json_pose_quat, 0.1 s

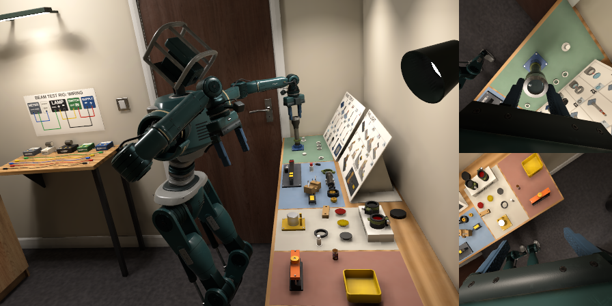R 355 -308 362, 28 -4 -96, -14 -99 0, 110. L 322 704 192, 0 1 -100, 74 67 1, 46. Base. Camera 736 -1219 723, -38 86 -34, 93 35 -14
{"right": {"position": [0.355, -0.308, 0.362], "rotation": [0.011, 0.987, -0.068, 0.142], "gripper": 0.110}, "left": {"position": [0.322, 0.704, 0.192], "rotation": [0.001, -0.405, -0.914, -0.003], "gripper": 0.046}, "base": [0.000, 0.000, 0.000]}

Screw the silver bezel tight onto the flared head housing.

{"left": {"position": [0.322, 0.703, 0.191], "rotation": [0.001, -0.611, -0.792, 0.001], "gripper": 0.040}}
